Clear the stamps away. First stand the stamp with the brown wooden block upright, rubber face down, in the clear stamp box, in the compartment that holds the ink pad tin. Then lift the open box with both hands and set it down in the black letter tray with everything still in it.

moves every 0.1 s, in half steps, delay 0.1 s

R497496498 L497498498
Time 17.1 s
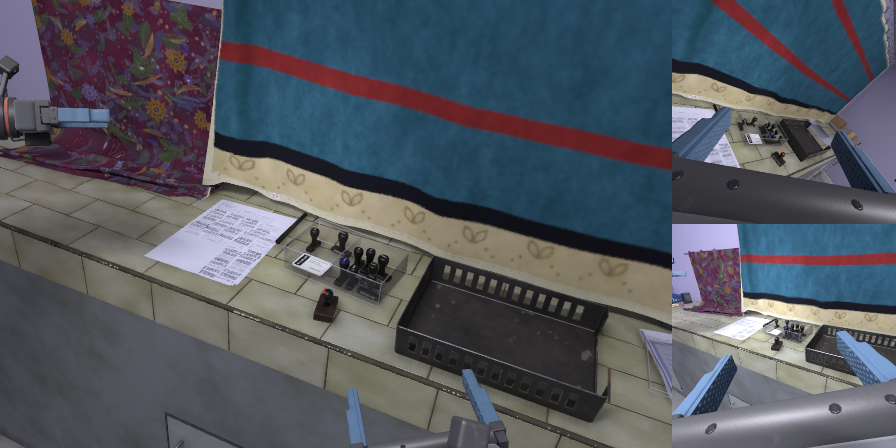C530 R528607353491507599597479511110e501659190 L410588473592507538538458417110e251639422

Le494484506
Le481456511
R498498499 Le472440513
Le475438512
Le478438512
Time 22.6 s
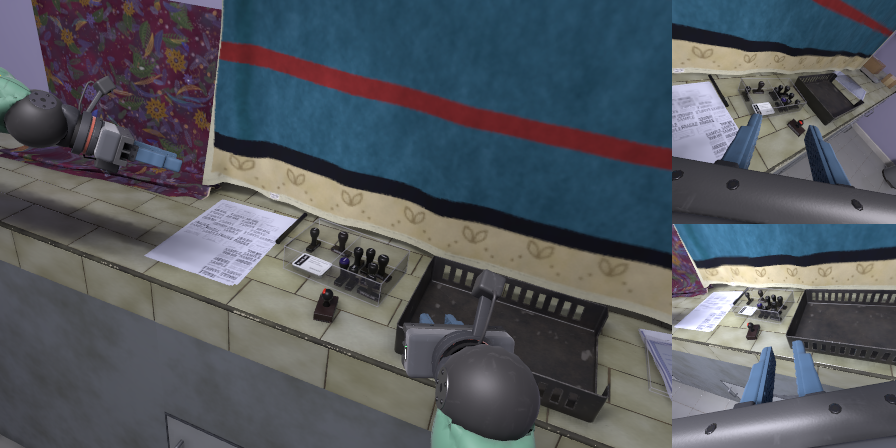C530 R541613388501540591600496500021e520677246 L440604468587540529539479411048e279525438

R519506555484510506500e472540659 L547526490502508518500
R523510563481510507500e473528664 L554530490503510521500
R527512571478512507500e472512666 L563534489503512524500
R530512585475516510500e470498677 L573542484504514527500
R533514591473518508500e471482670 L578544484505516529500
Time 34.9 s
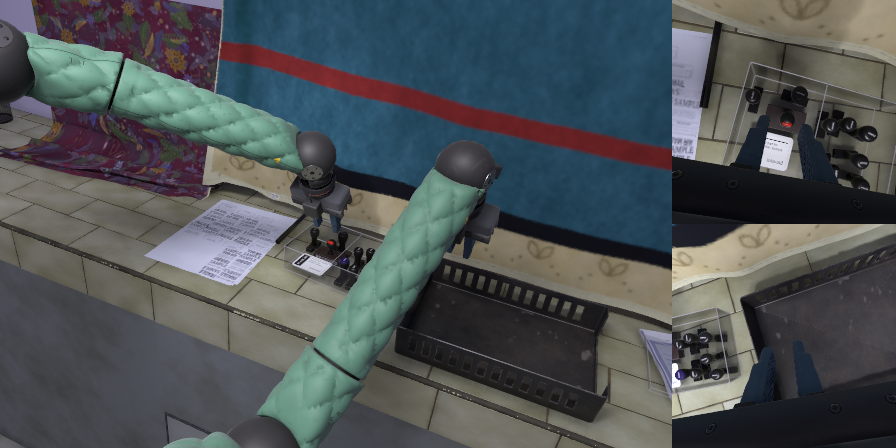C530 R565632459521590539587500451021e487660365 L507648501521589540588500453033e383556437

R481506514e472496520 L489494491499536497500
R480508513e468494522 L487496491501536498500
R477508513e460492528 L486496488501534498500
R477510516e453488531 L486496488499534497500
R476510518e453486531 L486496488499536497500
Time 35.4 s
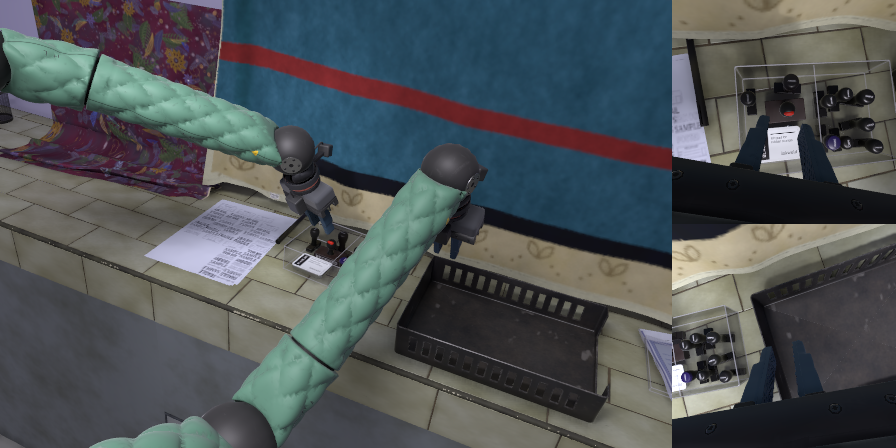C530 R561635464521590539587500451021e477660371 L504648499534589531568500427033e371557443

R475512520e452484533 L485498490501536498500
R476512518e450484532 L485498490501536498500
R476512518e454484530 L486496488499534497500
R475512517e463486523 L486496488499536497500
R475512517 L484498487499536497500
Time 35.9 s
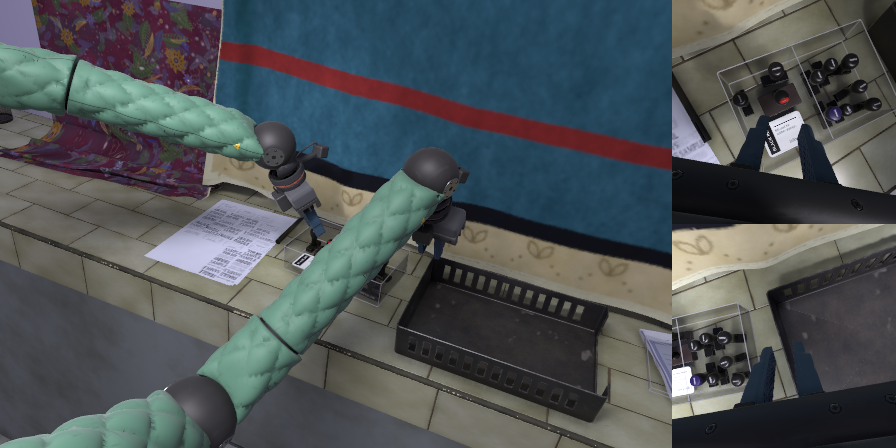C530 R555640469521590539587501452021e462658379 L501648496544588518540499408033e361562448

R476510518 L486496488501534498500
R476512518 L484498487501536498500
R477512516 L486498488500536500500
R479510517 L484498487498536499500
R480510516 L484498487499536497500
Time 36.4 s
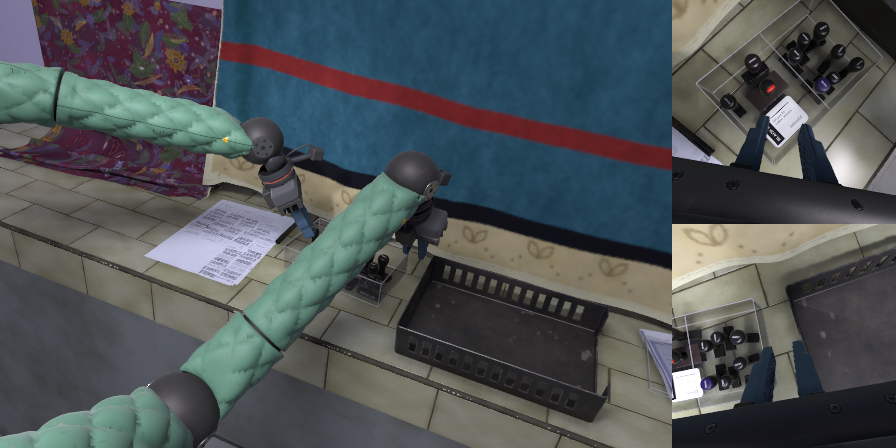C530 R549644474521590539587500451021e456658380 L498648493548588502507499400033e354571451

R482508512 L482496491501534498500
R483506511 L484496487501534498500
R486506510 L484496487501534498500
R487506508 L484498487501534498500
R488504507 L485496490500534500500
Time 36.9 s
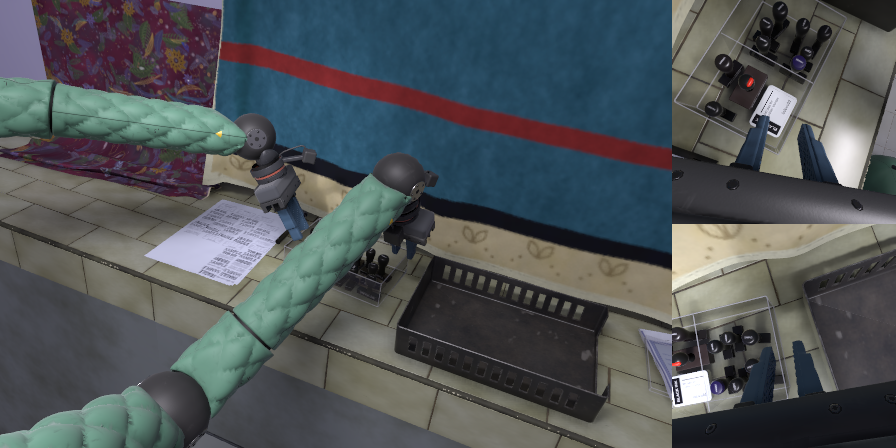C530 R545647478522590539587500451021e453658380 L494648491548587487474500403033e350579452

R489502505 L485498490500532500500
R492502504 L488498490498526499500
R493500503 L491496492499518497500
L493496496501510498500
hold
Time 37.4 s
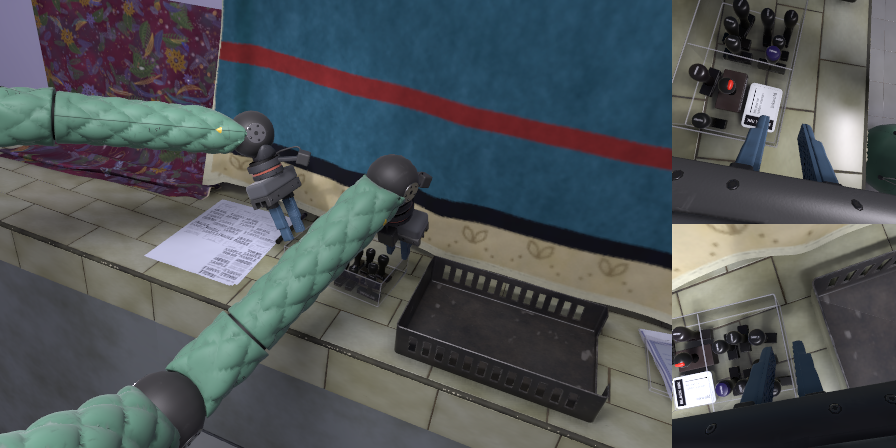C530 R543648480521590539587500451021e451659381 L491648489544586476452500412033e350584452

hold
hold
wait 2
L501496498
hold
hold
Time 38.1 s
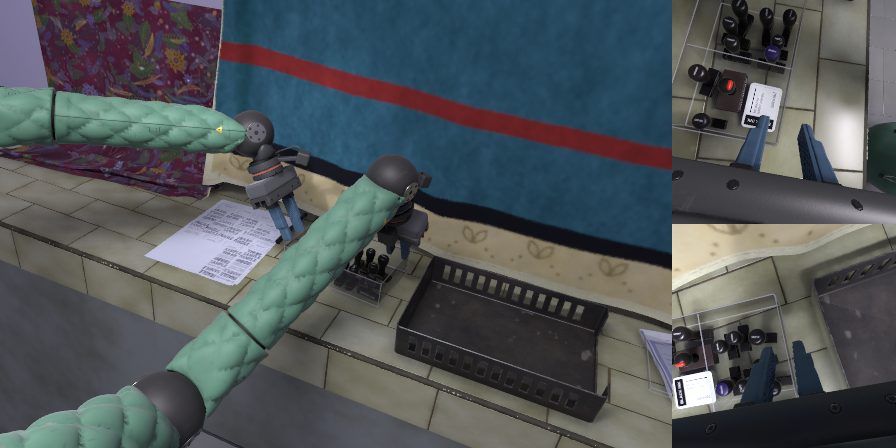C530 R543648480522590539587500451021e451659381 L491648489544586476451500413033e350584452

hold
R500508500 L501508496500500500487
R499520502 L501520496
R501534503 L503534495
R504542505 L503540495e537532491
R502542504e514508490 L504540493
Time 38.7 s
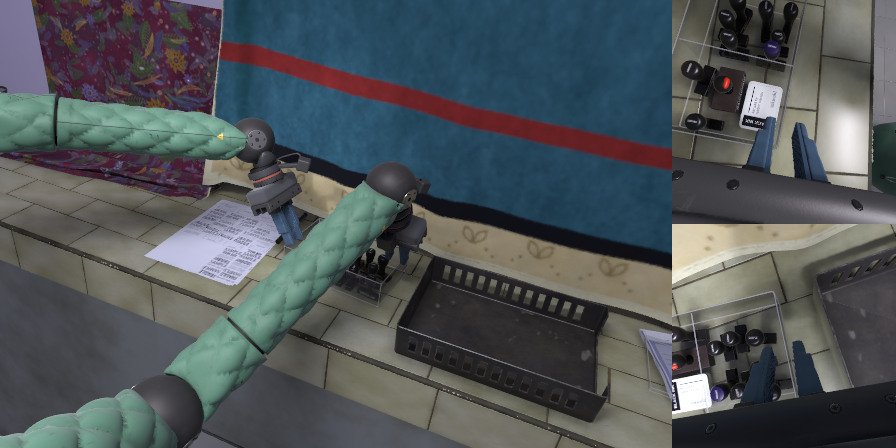C530 R543653480522590539587500451021e450660380 L491653489544586476451500413020e351587452

R502534501 L503532495502500501500
R501526498 L502528494
R501516503 L502518497
R499508502 L499508497500500500500
L498500499
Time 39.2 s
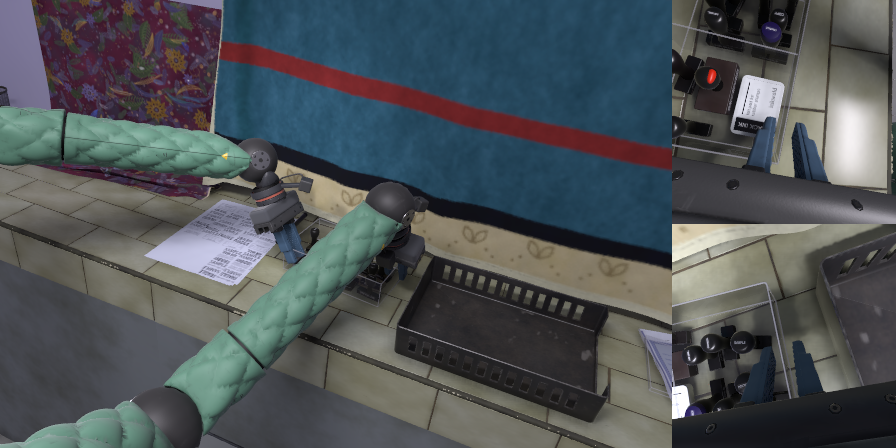C530 R544662482522590539587500451021e450663377 L493662488543587476451500413020e353590451

hold
hold
R499496497500500500479 L498496496500500500480
hold
hold
hold
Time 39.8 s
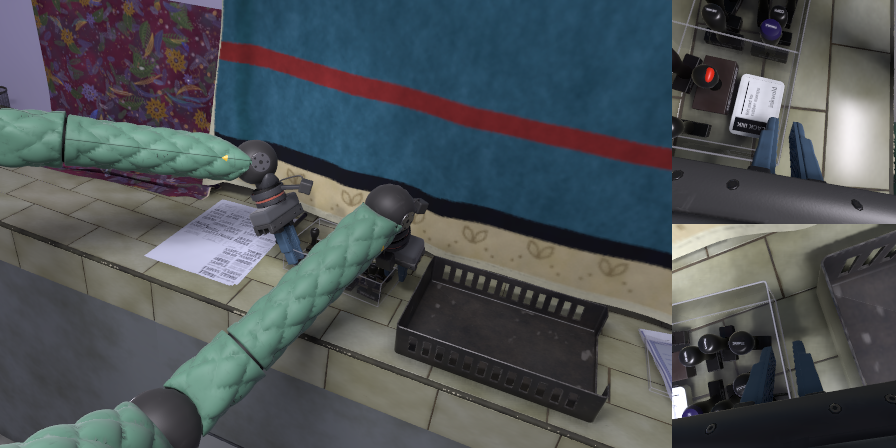C530 R544663482521590539587500451012e450663377 L493663488543587476451500413003e353591451

hold
hold
R499486497 L498486499
R499472497 L498472499
R500452500 L498452499
R499436497 L497438498
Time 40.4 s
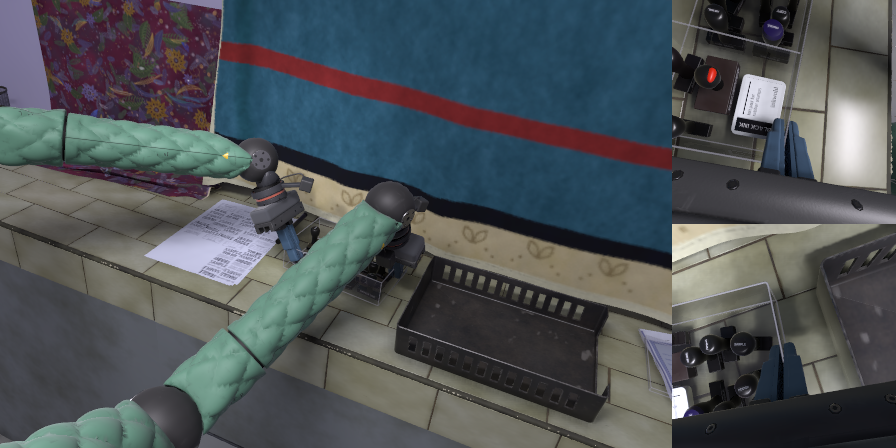C530 R544661482521590538587500451003e450662378 L493661488543587475451500413003e353590451

R502422494 L499422494
R509414489e532462521 L507414490
R533418476500498500500e548464515 L529418474
R555436460e558470507 L553436456500498500500
R573462448502498501500e556480499 L571462444
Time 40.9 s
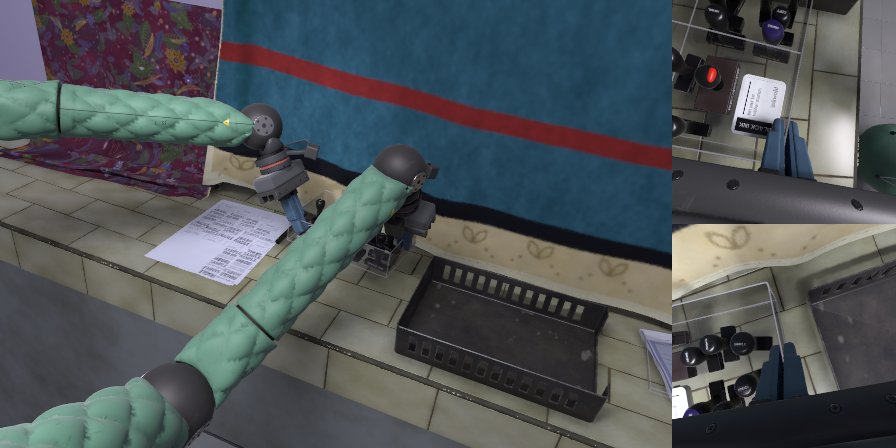C530 R547642479521590538588500452003e455655382 L496642485543587476452500412003e354580451

R582482441503496499500e541478503 L579482435500498500500
R582494441501496498500e538480501 L580494433500496500500
R579494442500496500500e553486492 L576496435
R579496442e564492483 L577498434501498498500
R579494442501496498500 L576498435501496498500
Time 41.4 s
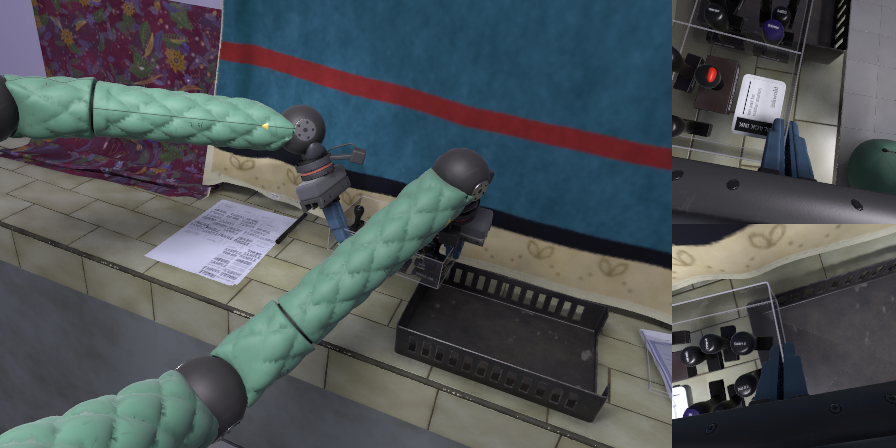C530 R568638465519590539589500455003e467651381 L517637469544587477455499411003e371576445

R580492440 L578494432
R577494441501498498500 L575496434500498500500
R579494442501496498500 L575498434501496498500
R578494444 L576498435e597518437
R578494444500498500500 L575496437500498500500
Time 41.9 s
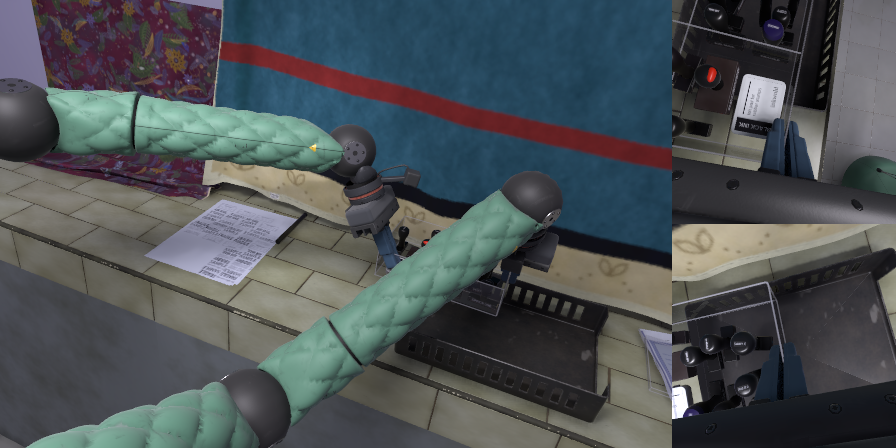C530 R590638449518590540591500458003e482650376 L539638452545587479458500409003e390577435

R570498448502496501500e568484470 L569498440502496501500
R555508457 L554510452
R540518469 L536520464
R518522483 L517524482
R504520493 L503522492
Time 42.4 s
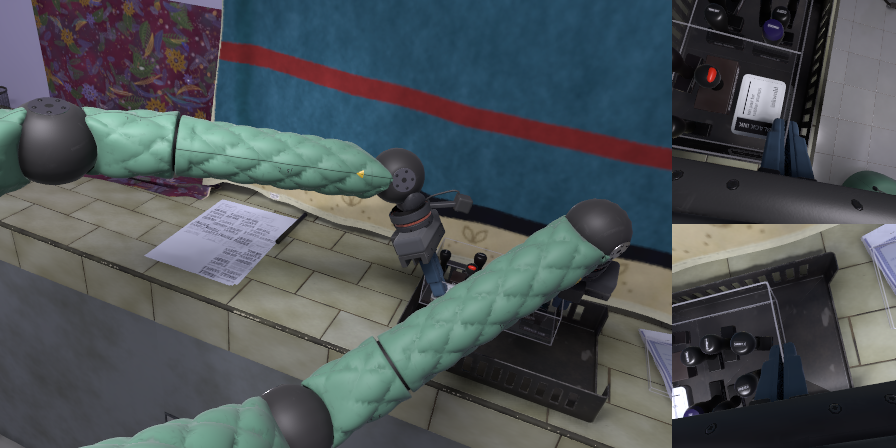C530 R608641437517590541592500461003e495648369 L557641438545587480461500408003e406578423

R498510499500500500500 L495512497500500500500
R498498499 L495502497
hold
hold
R497502498 L494504498
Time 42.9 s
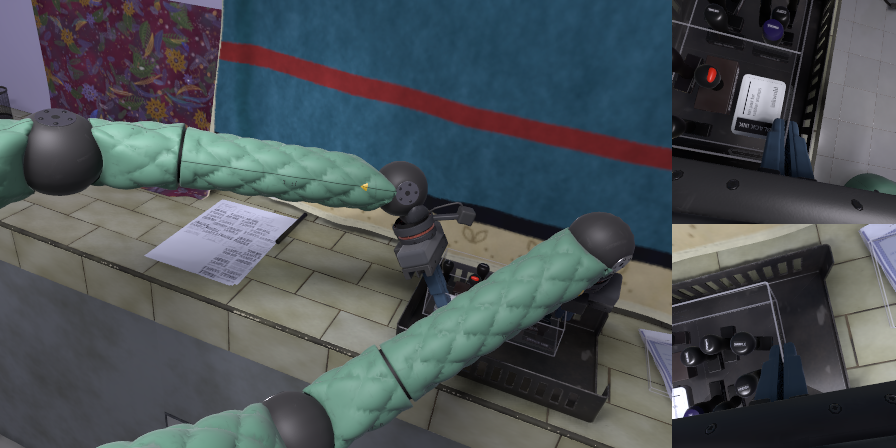C530 R609645436518590540592500460003e495650368 L558645437546587480460500408003e408581422

R496514499 L494514498
R497522501 L494522501
R497524501 L496524499
R497526498 L494526498
R497526498 L494526498
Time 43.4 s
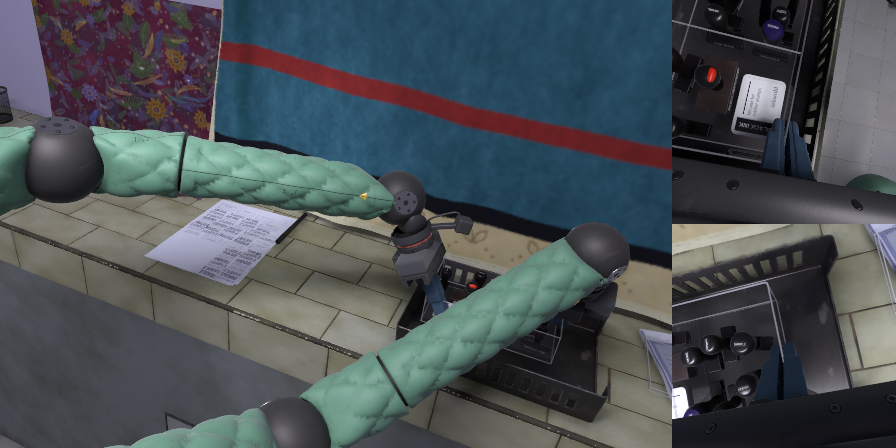C530 R609650436517590540592500460003e494652367 L558650437546587480461500408003e408584421

R497526498 L494526498
R497524498 L493526500
R497520498 L493522500500502500500
R497518498 L494518498
R498514499 L494514498
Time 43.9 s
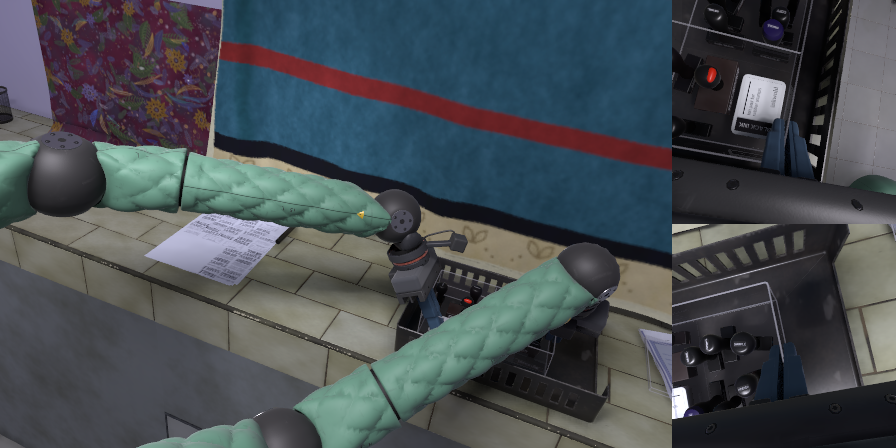C530 R609658436518590540592500460003e492656366 L558658437546587480460500408003e409589421

R498510499 L496510499
R497504498 L494504498
L494498498
hold
R500496500500500500500
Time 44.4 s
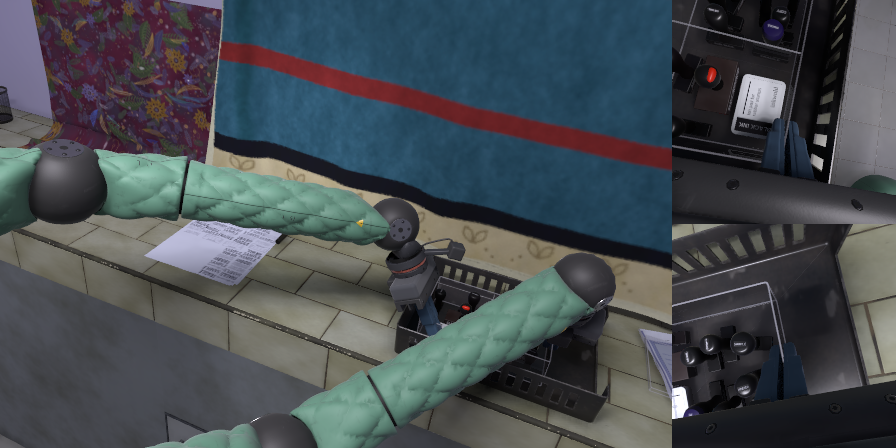C530 R609662436518590541592500460003e491657365 L557662437545587480460500408003e409591420

L494494498
R498496499
hold
hold
R498498499500500500513 L494496498500500500513
hold
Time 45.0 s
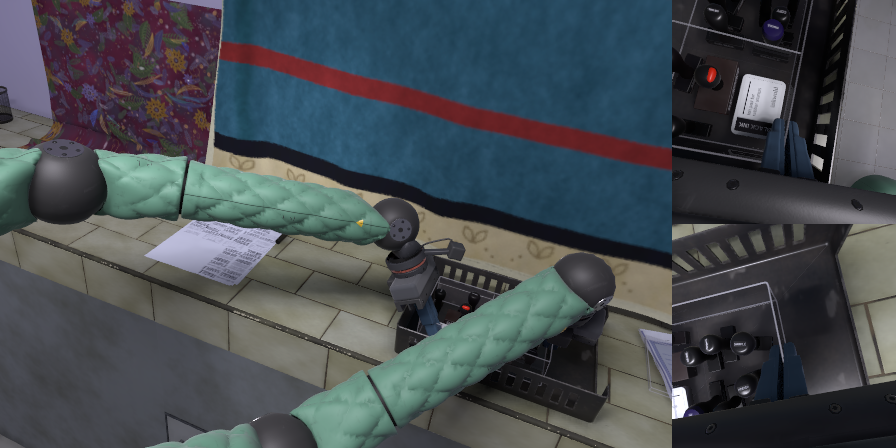C530 R609662436518590541592500460003e491657365 L557662437546587480460500408003e409591420

hold
hold
R498494499 L497494498
R497482498 L497482498
R495468497 L494468498
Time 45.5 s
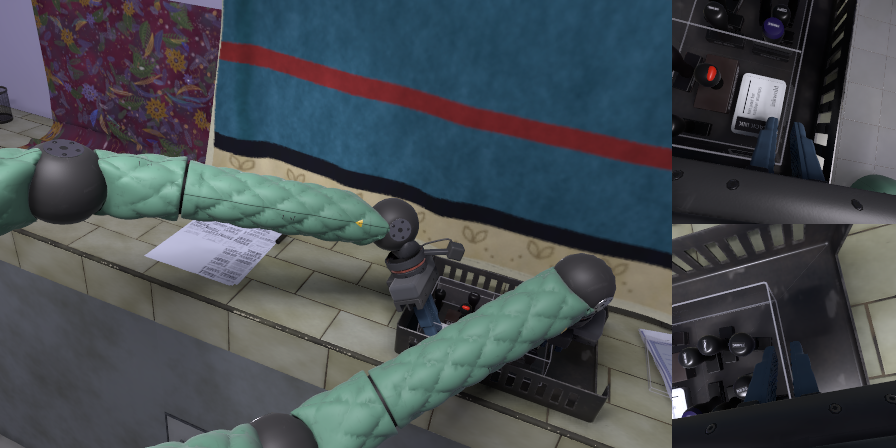C530 R609662436518590540592500460016e491657365 L557662437545587480460499408016e409591420

R494446494 L490444501
R495426489 L484424502
R496414481 L472412498
R497408469 L456410495
R499410461 L442418490
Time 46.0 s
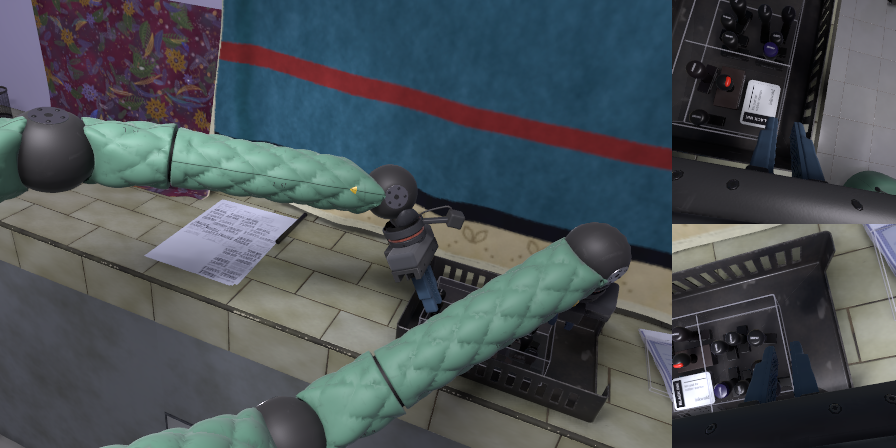C530 R608645433518590541592500460016e493652368 L553645438546587480460500408016e404582425

R500424457e532476495 L436432489
R501442462 L446450491
R502462472 L462466492
R500480486 L480484494
hold
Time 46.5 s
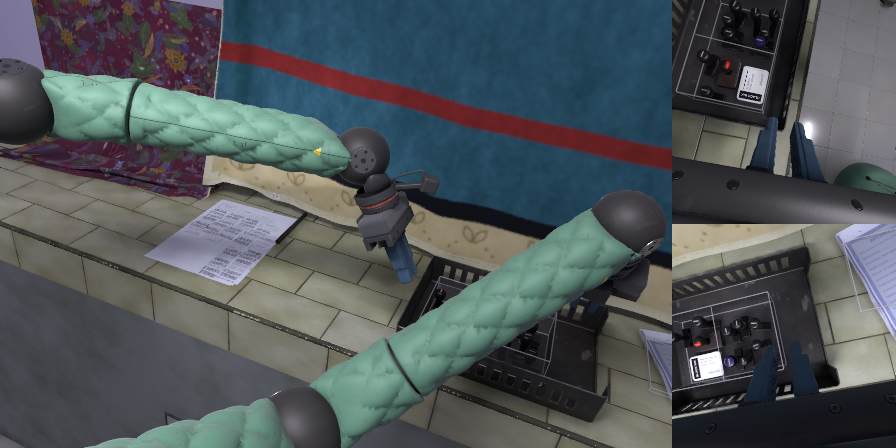C530 R609630424518590541592500460016e498648368 L540631435546587480460500408016e389569435

R498494499 L497496498
hold
hold
hold
L496496499
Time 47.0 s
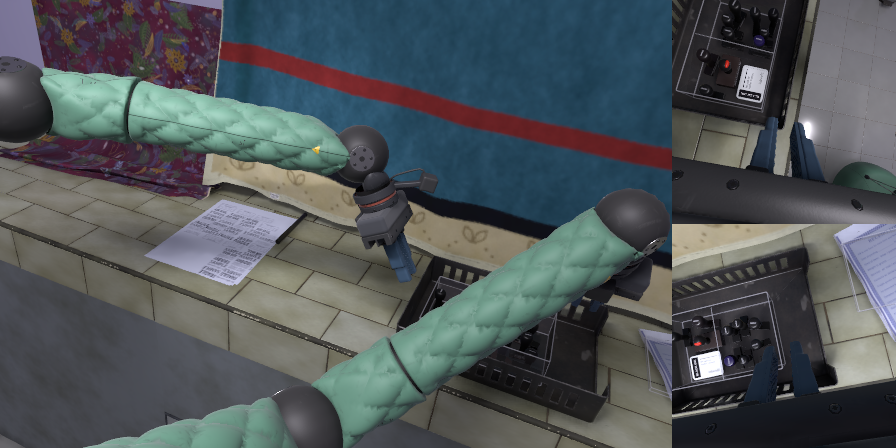C530 R609629424518590541592500460016e498647368 L540631435545587480460500408016e388569436

R495494497 L494496498
hold
hold
hold
hold
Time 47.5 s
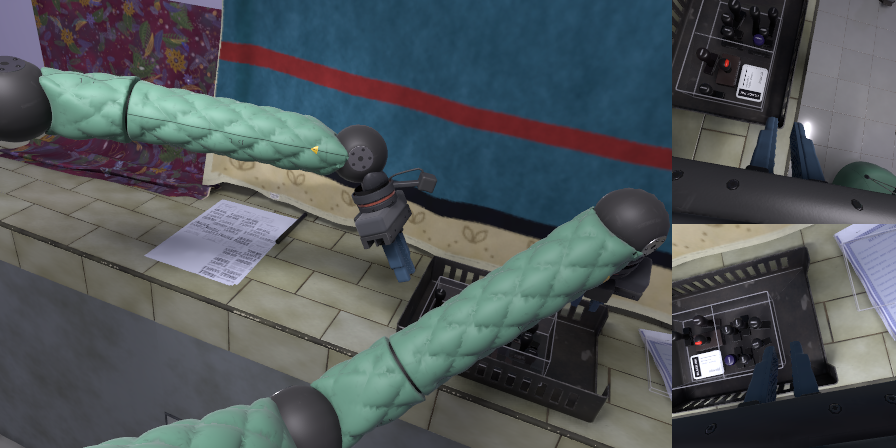C530 R609629424518590541592500460016e498647368 L540631435545587480460500408016e388569436

hold
hold
hold
hold
hold
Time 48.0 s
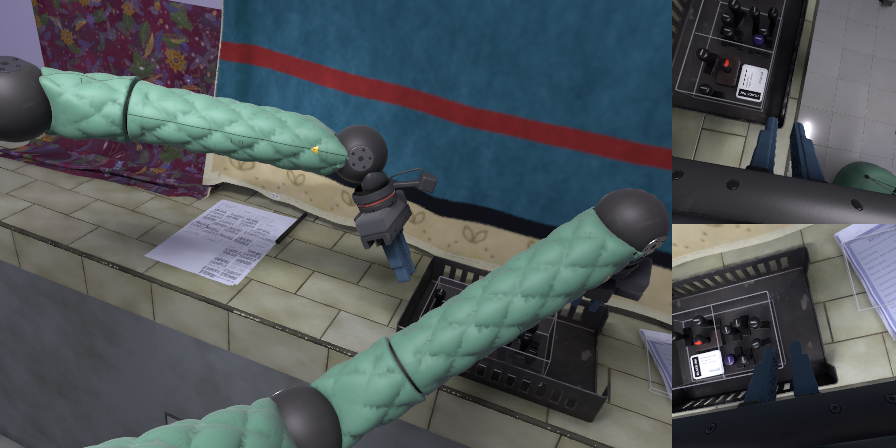C530 R609629424518590541592500460016e498647368 L540631435545587480460500408016e388569436

done
